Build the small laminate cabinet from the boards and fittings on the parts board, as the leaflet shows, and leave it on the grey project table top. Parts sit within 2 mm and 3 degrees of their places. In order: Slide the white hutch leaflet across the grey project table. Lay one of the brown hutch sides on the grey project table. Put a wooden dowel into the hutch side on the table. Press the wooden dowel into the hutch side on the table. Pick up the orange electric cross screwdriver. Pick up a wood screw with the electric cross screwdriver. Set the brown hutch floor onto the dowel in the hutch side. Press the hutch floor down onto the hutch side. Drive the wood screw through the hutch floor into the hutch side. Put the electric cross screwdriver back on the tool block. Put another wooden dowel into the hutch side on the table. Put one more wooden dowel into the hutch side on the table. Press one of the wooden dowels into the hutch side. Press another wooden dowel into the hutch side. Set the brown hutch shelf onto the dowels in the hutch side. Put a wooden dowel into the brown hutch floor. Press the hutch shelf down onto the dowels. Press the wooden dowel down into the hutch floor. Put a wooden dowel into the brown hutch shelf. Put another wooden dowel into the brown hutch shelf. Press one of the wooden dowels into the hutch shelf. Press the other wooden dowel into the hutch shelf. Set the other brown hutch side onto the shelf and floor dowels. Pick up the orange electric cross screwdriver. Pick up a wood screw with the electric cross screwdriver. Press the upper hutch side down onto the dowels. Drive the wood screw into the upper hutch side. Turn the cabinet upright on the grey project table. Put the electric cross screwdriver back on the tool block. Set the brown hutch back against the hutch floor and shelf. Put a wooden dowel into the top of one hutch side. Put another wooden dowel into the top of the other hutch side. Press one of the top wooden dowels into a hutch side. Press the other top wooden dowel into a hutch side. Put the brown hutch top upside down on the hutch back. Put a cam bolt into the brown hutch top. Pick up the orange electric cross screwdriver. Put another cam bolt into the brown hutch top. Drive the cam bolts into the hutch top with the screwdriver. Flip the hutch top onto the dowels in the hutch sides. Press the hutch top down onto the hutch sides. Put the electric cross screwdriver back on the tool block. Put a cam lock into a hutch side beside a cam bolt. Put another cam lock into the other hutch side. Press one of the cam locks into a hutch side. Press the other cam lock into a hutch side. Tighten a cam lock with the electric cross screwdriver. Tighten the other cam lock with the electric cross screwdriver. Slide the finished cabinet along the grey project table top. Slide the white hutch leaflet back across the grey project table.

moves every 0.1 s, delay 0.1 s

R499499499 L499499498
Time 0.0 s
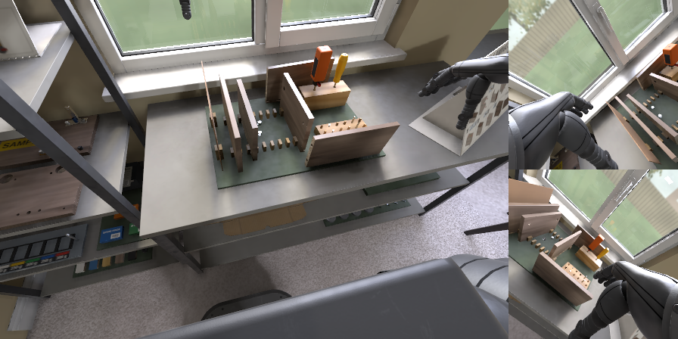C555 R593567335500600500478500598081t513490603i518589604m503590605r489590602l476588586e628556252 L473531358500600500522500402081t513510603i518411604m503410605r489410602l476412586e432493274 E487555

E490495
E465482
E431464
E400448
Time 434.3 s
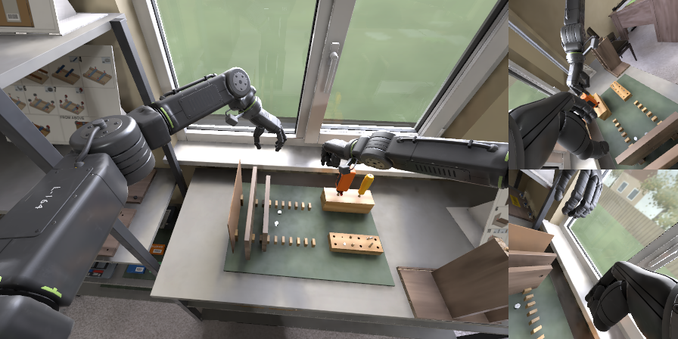C547 R557620368491598518457480588000t518537567i514540605m505537563r491534555l481532550e609549284 L512604370499600500400499508040t513487604i517434606m503434605r490434603l477432592e445559314 E504547

R499527498e498528502 L499526498e503528500
R499525499e498527502 L499525498e503528500
R499527499e498528502 L498527498e503528500
R499525499e498526502 L499525498e504527500
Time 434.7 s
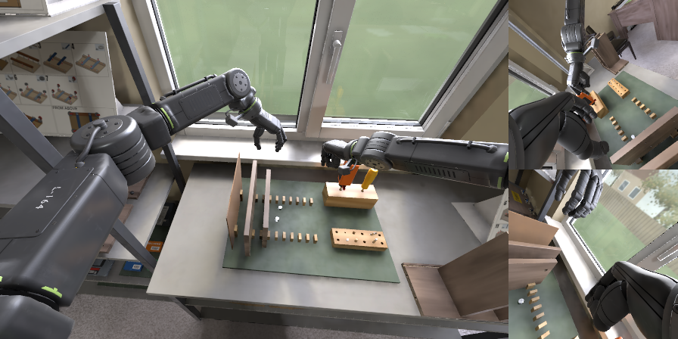C547 R557620368491598518457480588000t518537567i514540605m505537563r491534555l481532550e609549284 L512604370499600500400499508040t513487604i517434606m503434605r490434603l477432592e445559314 E504547

R499523498e498523502 L499523498e504524500
R499520498e498520502 L499520498e504521501
R499521498e498522502 L499521498e503522500
R499521498e498523502 L499521498e503523500
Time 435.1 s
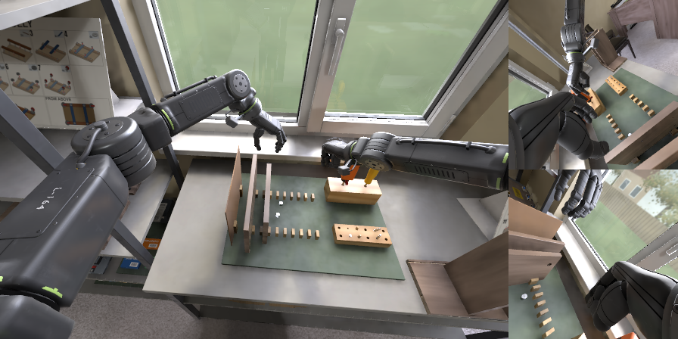C547 R557621368491598518457480588000t518537567i514540605m505537563r491534555l481532550e609550284 L512605370499600500400499508040t513487604i517434606m503434605r490434603l477432592e445559314 E504547

R499522499e498523502 L499522499e504524500
R499524499e498524502 L499523499e504525500
R498524499e498525502 L499524499e503525500
R498525498e498526502 L499525498e503527500
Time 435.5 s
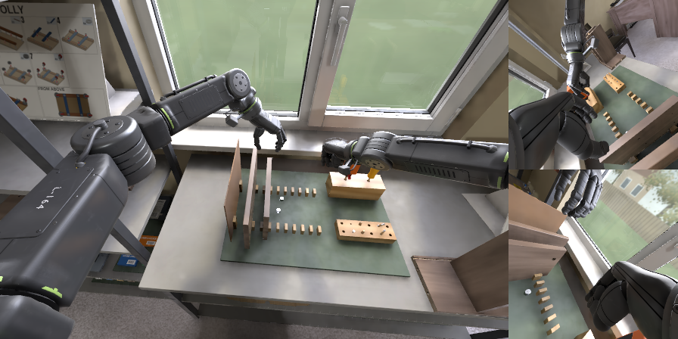C547 R557620368491598518457480588000t518537567i514540605m505537563r491534555l481532550e609549284 L512604370500600500400500508040t513487604i517434606m503434605r490434603l477432592e446559314 E504547

R499523498e498525502 L499524498e503526500
R499519498e499521501 L499519498e503524500
R499512499e499515501 L498512498e502516501
hold
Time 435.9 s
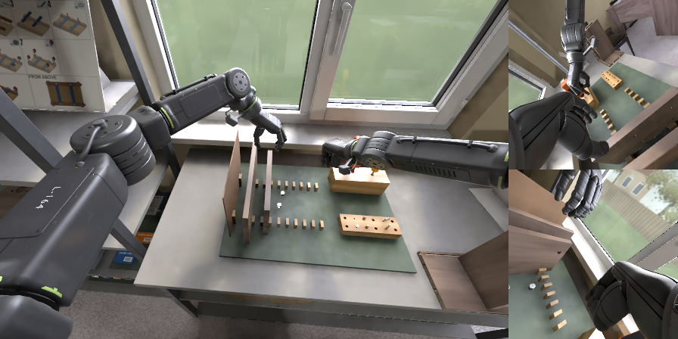C547 R557620368491598518457480588000t518537567i514540605m505537563r491534555l481532550e609549284 L512604370500600500400500508040t513487604i517434606m503434605r490434603l477432592e445558314 E504547

hold
hold
hold
L502513498
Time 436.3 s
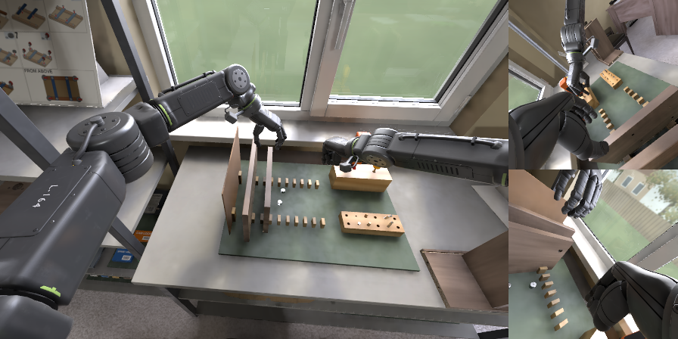C547 R557618368491598518457480588000t518537567i514540605m505537563r491534555l481532550e609548284 L512602370499600500400499508040t513487604i517434606m503434605r490434603l477432592e445557314 E504547

L504525497
L505529496
L504523496500501500500
L502514497
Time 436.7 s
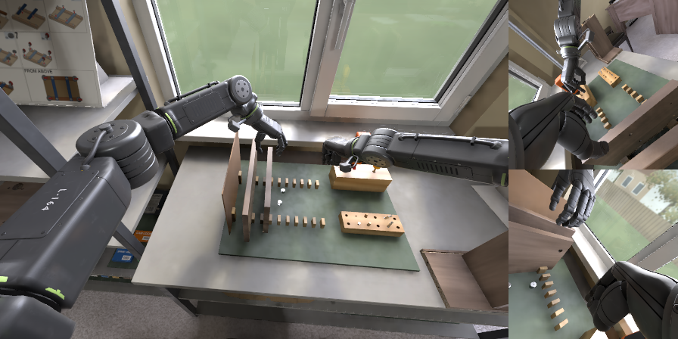C547 R557618368491598518457480588000t518537567i514540605m505537563r491534555l481532550e609548284 L513609369499600500400499508040t513487604i517434606m503434605r490434603l477432592e446560314 E504547

R499499498 L501507497
hold
hold
hold
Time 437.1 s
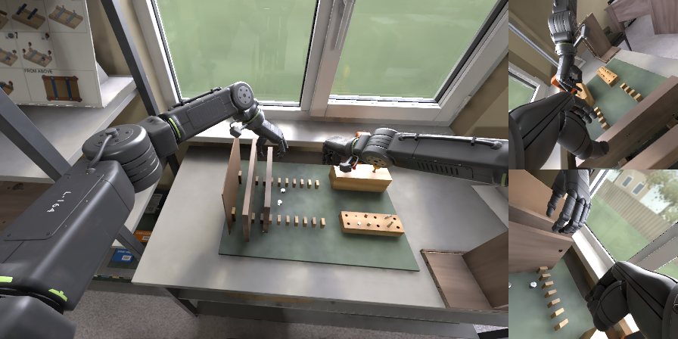C547 R557618368491598518457480588000t518537567i514540605m505537563r491534555l481532550e609548284 L514612369499600500400499509040t513487604i517434606m503434605r490434603l477432592e447562314 E504547

L499510499501500499500
L499521499
L499529498
L499531498
L499532498
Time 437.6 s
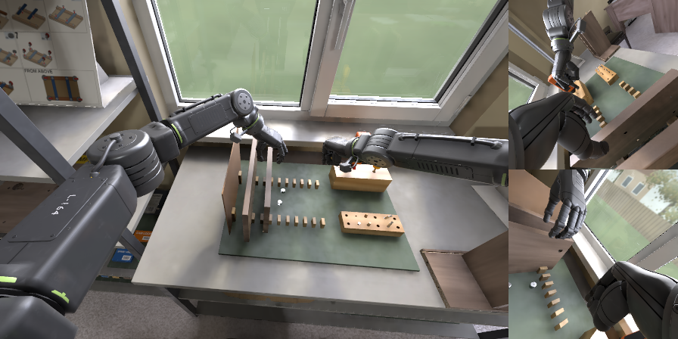C547 R557618368491598518457480588000t518537567i514540605m505537563r491534555l481532550e609548284 L514617369500600500400500509040t513487604i517434606m503434605r490434603l477432592e448566314 E504547

L499531498
L499529498
L499524498
L499518498
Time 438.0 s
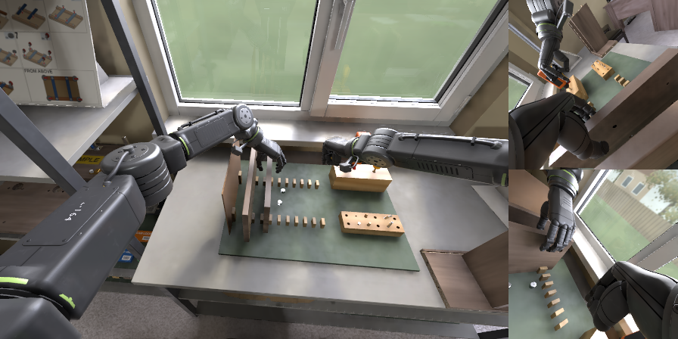C547 R557618368491598518457480588000t518537567i514540605m505537563r491534555l481532550e609548284 L514628369500600500400500509040t513487604i517434606m503434605r490434603l477432592e451571312 E504547

L500513498
L499507499
L499503499
hold
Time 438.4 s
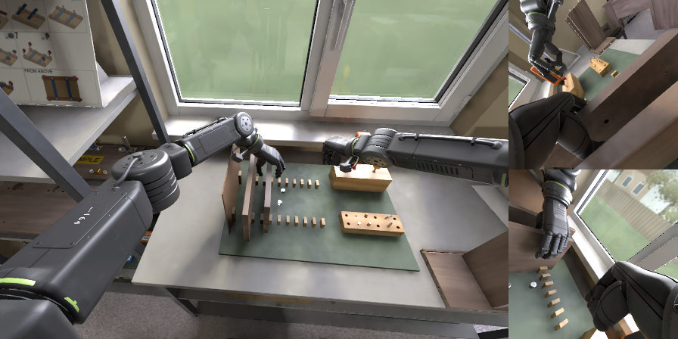C547 R557618368491598518457480588000t518537567i514540605m505537563r491534555l481532550e609548284 L514634369500600500400500509040t513487604i517434606m503434605r490434603l477432592e454574311 E504547

hold
hold
Lt500495500i500506500m500505500r500505500l500503500
hold
Li500506500m500505500r500506500l500503500
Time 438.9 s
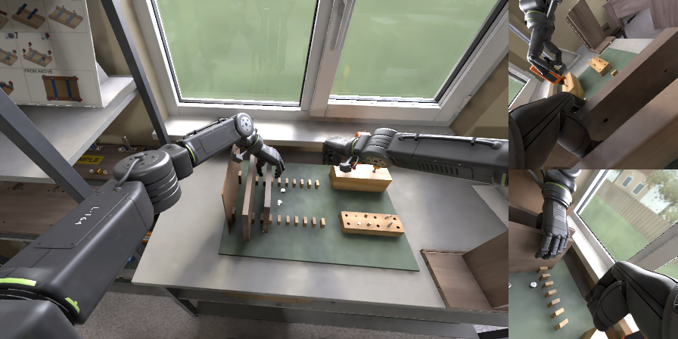C547 R557618368491598518457480588000t518537567i514540605m505537563r491534555l481532550e609548284 L514634369500600501400500509035t513485604i517437606m503437605r490437603l477433592e454574311 E504547

Lt500496500i500507500m500505500r500506500l500503500
Lt500496500i500507500m500505500r500506500l500503500
Lt500496500i500507499m500505500r500506500l500503500
Lt500496500i500507499m500505500r500506500l500504500
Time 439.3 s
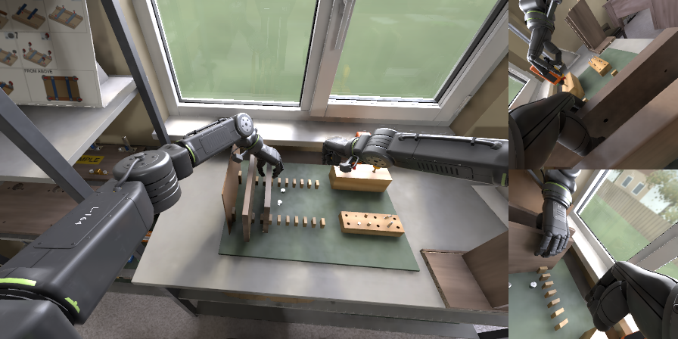C547 R557618368491598518457480588000t518537567i514540605m505537563r491534555l481532550e609548284 L514634369500600501400500509023t513480604i517445606m503443605r490444603l477437592e454574311 E504547

Lt500496500i500506500m500505500r500506500l500504500
Lt500496500i500501500m500505500r500506499l500504500
Lt500501500i500498500m500505500r500506499l500505500
Lt500501500m500505500r500502500l500505500
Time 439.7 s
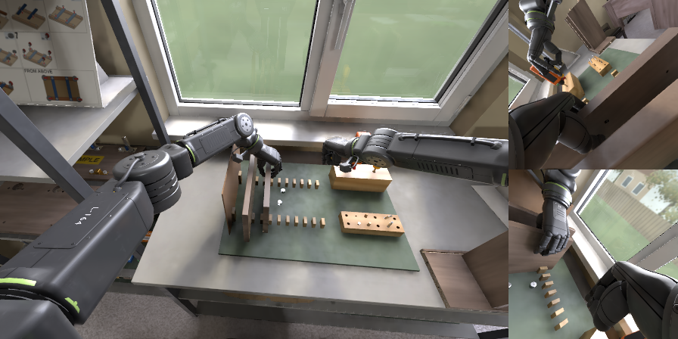C547 R557618368491598518457480588000t518537567i514540605m505537563r491534555l481532550e609548284 L514634369500600501400500509014t513477605i518450606m503449605r490451602l476442592e454574311 E504547

Lm500505500r499500500l500506500
Lt500498500i500501500m500501500r500501500l500507500
Lt502476492i500511496m500505497r500503499l501508500
Lt505459478i499521490m501510493r501506498
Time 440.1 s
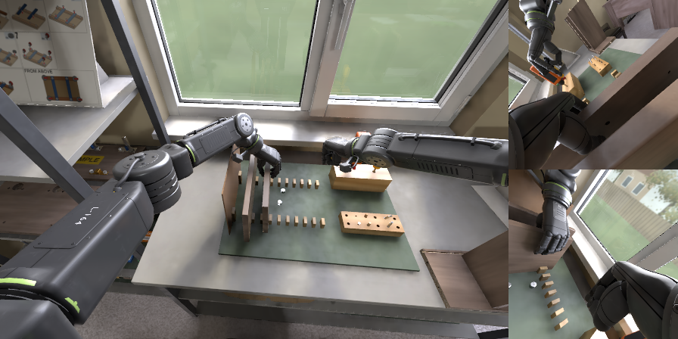C547 R557618368491598518457480588000t518537567i514540605m505537563r491534555l481532550e609548284 L514634369500600501400500509015t513478605i518449605m503452606r489452603l476450592e454574311 E504547

Lt508451464i499526485m501516490r501509496
L499499498500499500500t508453466r501510496l501504498
Lm500518490l501506498
Ll501505498
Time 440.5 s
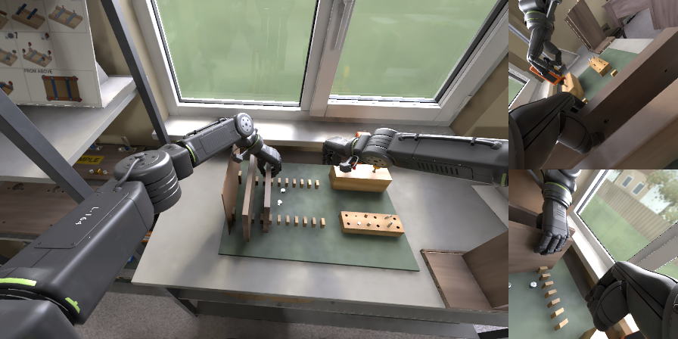C547 R557618368491598518457480588000t518537567i514540605m505537563r491534555l481532550e609548284 L514634369500600501400500509009t513474604i517452604m505452605r489452603l476453592e454574311 E504547

Lt508453465i499525486
Lm500517491
hold
Lr500495500l498494500
Lr500491500l499489500
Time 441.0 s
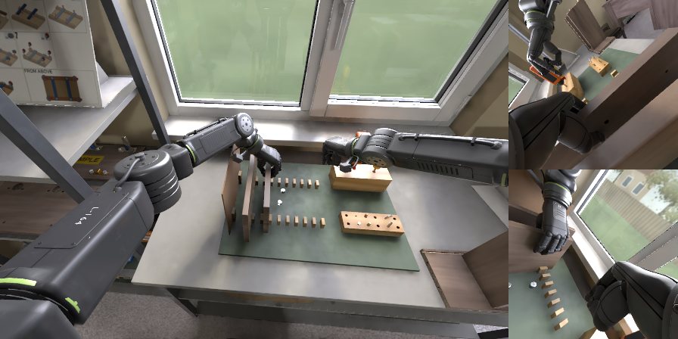C547 R557618368491598518457480588000t518537567i514540605m505537563r491534555l481532550e609548284 L514634369500600500400500509009t513474604i518453604m503452605r489452603l476453592e454574311 E504547

Lr500489499l500488499
Lm501518489r500495500l500495500
Li499526485r500502500l499503500
Lm501519489r500505501l499506501
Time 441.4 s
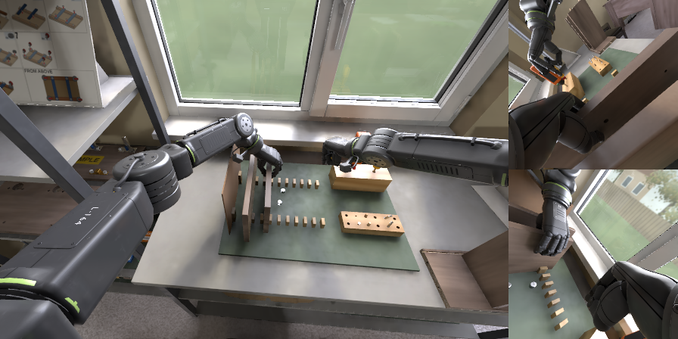C547 R557618368491598518457480588000t518537567i514540605m505537563r491534555l481532550e609548284 L514634369500600500400500509009t513473604i518452605m504451606r489443602l475442592e454574311 E504547

Lt508455466
hold
hold
hold
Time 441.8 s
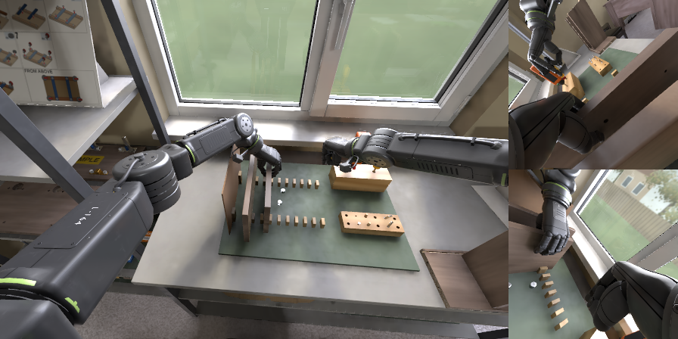C547 R557618368491598518457480588000t518537567i514540605m505537563r491534555l481532550e609548284 L514634369500600500400500509009t513473604i517452605m503451606r489447603l475448593e454574311 E504547

L498491498
L498482498e495490504
L499470498e491483505
L499461498e490478506
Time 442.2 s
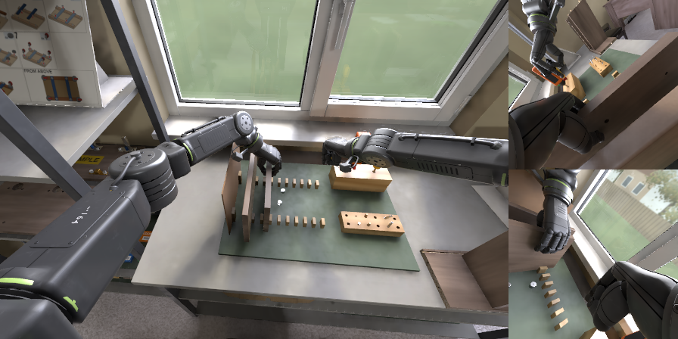C548 R557619368491598518457480588000t518537567i514540605m505537563r491534555l481532550e609548284 L514631369500600500400500509009t513473604i517452605m503451606r489447603l475448593e452573311 E504547

L499451497
L498446498
L499447498
L499453499
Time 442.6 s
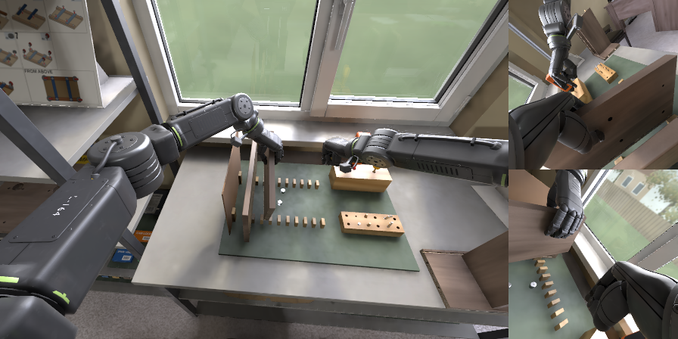C547 R557619368491598518457480588000t518537567i514540605m505537563r491534555l481532550e609548284 L514617369500600501400500508009t514472603i517450605m503451606r489447603l475448593e447566313 E504547

L499464498
L499474498
L499484498
L499490498
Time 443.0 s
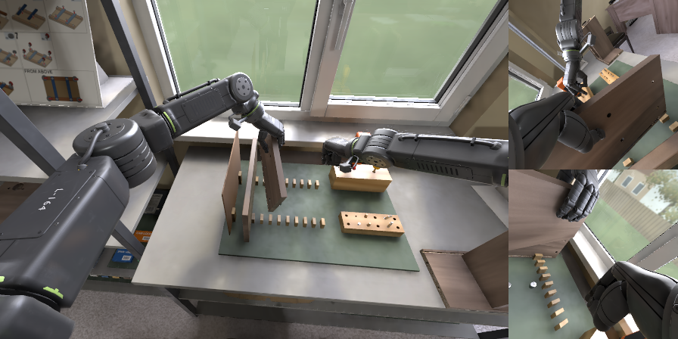C547 R557619368491598518457480588000t518537567i514540605m505537563r491534555l481532550e609548284 L514605369500600501400500508008t516471603i517449606m503452606r489447603l475448593e446560314 E504547

hold
hold
hold
hold
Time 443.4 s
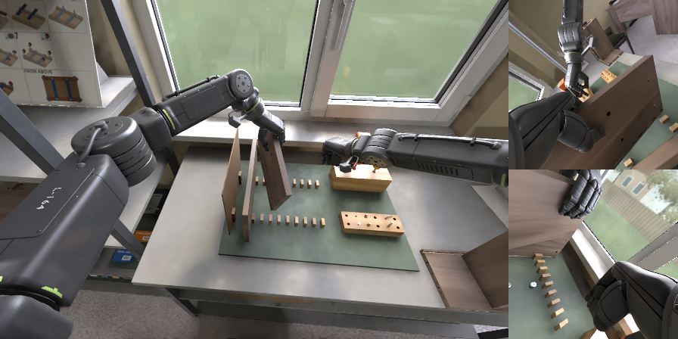C548 R557619368491598518457480588000t518537567i514540605m505537563r491534555l481532550e609548284 L514604369500600501400500508007t518470603i516448606m503452605r489447603l475448593e445559314 E504547

hold
hold
hold
hold
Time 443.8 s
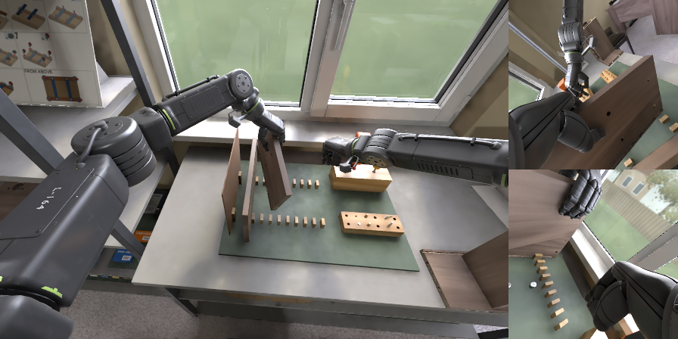C548 R557619368491598518457480588000t518537567i514540605m505537563r491534555l481532550e609548284 L514604369500600501400500508007t518470603i516448606m503452605r489447603l475448593e445559314 E504547

hold
Rt500500501i500501501
Rt499500511i499511503m499500507r500500502
Rt497488530i500529504m499507524r500498516l501498509
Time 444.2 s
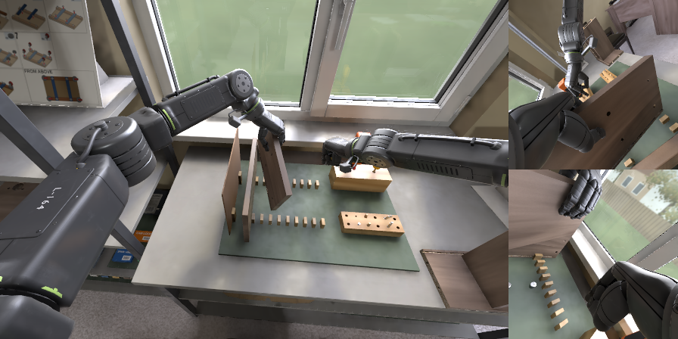C548 R557619368491598518457480588000t518537568i514541605m505537563r491534555l481532550e609548284 L514604369500600501400500508007t518470603i516448606m503452605r489447603l475448593e446559314 E504547

Rt496465535i502541501m498529538r499516539l500505529
Rt496455523i503536497m499548533r498544543l496530539
Ri502522495m499538517r498556527l495551527
Rt499482498i502510497m500523502r500535508l496548506
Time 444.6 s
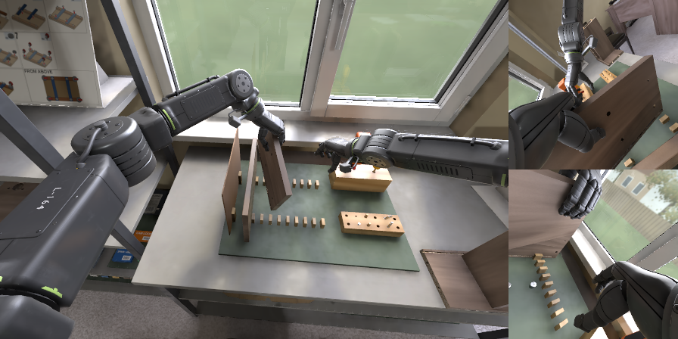C548 R557619368491598518457480588065t513500606i516583606m504572605r490561601l480549588e609548284 L514604369500600501400500508007t518470603i516448606m503452605r489447603l475448593e446559314 E504547

Rm500512499r500516498
Rr500507498l500511495
Rm500504500
Rr500503500
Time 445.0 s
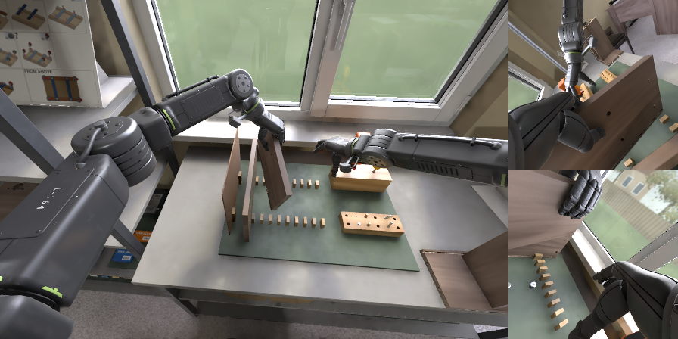C548 R557619368491598518457480588081t513490603i517587605m503589605r490588602l477587586e609548284 L514604369500600501400500508007t518470603i516448606m503452605r489447603l475448593e445559314 E504547

Rt500505501i500499500m500498500r500498500l500499500
R502499498504497497500t500509501i500496500m500495500r500494500l500497502
R506500497508494492500i500497500m500495500
R510500496512491488500i500500499m500495500r500495500
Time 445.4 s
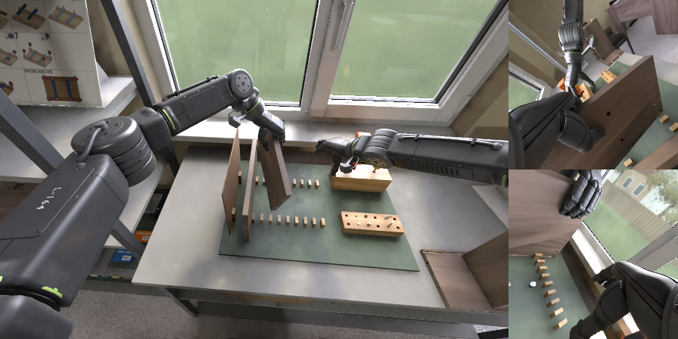C548 R557618368492598520456479587075t513496604i517581607m504586605r490585602l477586587e609548283 L514604369500600501400500508007t518470603i516448606m503452605r489447603l475448593e446559314 E504547

R512501495514490486500m500495500l500497501
R514501496515489485500i500503498l500496502
R514501495515489485500t500501500i500506498m500499500r500499500
R514501496515489485500t500499500i500501498m500499500l500499501
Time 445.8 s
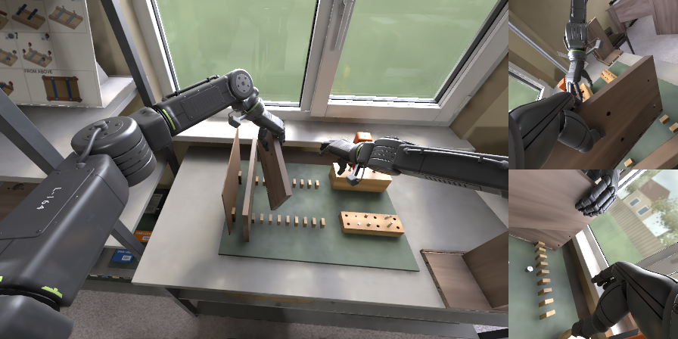C547 R562619368505594534442474578069t513498604i517579607m504581605r490582602l476582589e613552280 L514604369500600501400500509007t518470603i516448606m503452605r489447603l475448593e445559314 E504547

R514501496515489485500t500499500i500497499
R514501496515489485500i501499499
R513502496515489485500
R514502496515489485500
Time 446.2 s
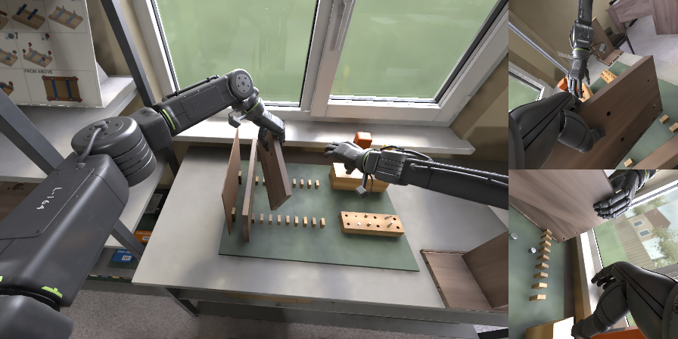C547 R567619367515585551429473565069t513498604i518579606m504580605r490581602l477581589e616557275 L514604369500600501400500509007t518470603i516448606m503452605r489447603l475448593e446559314 E504547

R514502496515489486500
R515502496515489486500
R514502496515489486500
R514502497515489485500
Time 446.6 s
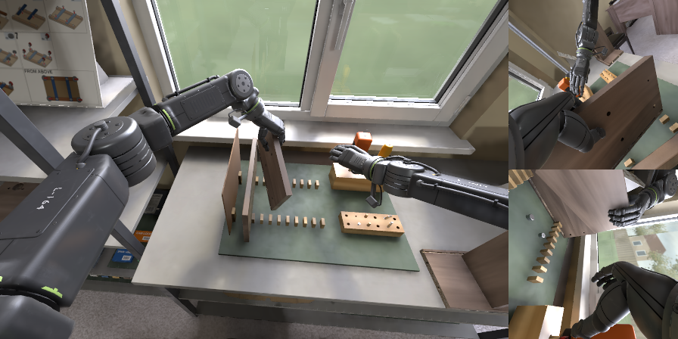C547 R572620367520572567417476551070t513498604i518580606m504580605r490581602l477581589e619562269 L514604369500600501400500508007t518470603i516448606m503452605r489447603l475448593e445559314 E504547

R515502497515489485500
R514502497516489485500
R515502496516489486500
R515502496515489485500
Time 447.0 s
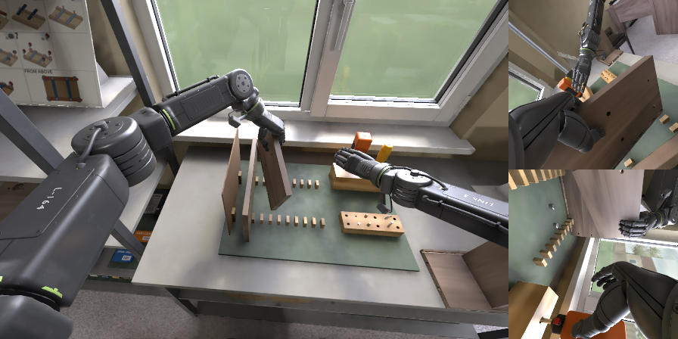C547 R577620367521555581408484536070t513498604i518580606m504580605r490581602l477581589e621569263 L514604369500600501400500509007t518470603i516448606m503452605r489447603l475448593e446559314 E504547

R516502497515489485500
R514502497514490486500
R513502497513492488500
R510501497510494491500
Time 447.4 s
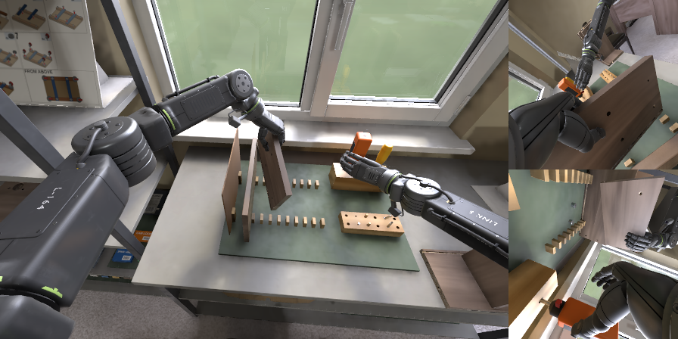C547 R582621367518538591403495522070t513498604i518580606m504580605r490581602l477581589e621579257 L514604369500600501400500509007t518470603i516448606m503452605r489447603l475448593e445559314 E504547

R508501498508496493500
R504500498505497495500
hold
hold
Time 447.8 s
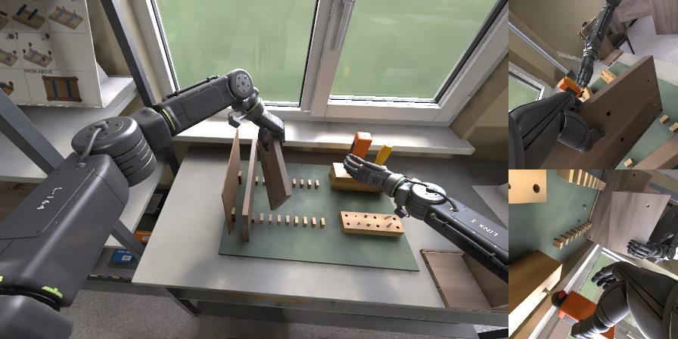C547 R585621366516529594401501516070t513498604i518580606m504580605r490581602l477581589e619585253 L514604369500600501400500508007t518470603i516448606m503452605r489447603l475448593e445559314 E504547

hold
R499499499
hold
hold
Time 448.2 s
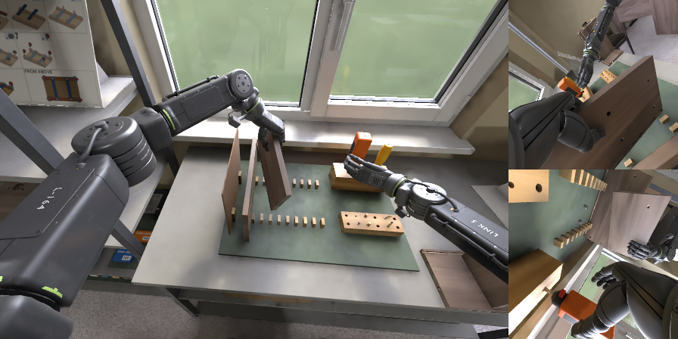C547 R585621366516528595401501516070t513498604i518580606m504580605r490581602l477581589e619586253 L514604369500600501400500509007t518470603i516448606m503452605r489447603l475448593e445559314 E504547

R501499511501501500500
R503499522501502500500
R504499532501503499500
R504499534501504499500
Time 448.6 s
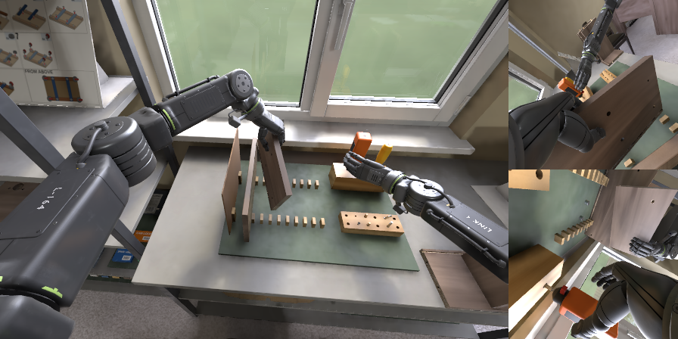C547 R586621371517528595402501517070t513498604i518580606m504580605r490581602l477581589e618587255 L514604369500600501400500509007t518470603i516448606m503452605r489447603l475448593e445559314 E504547

R504499530
R503498524
R503498520
R503499516
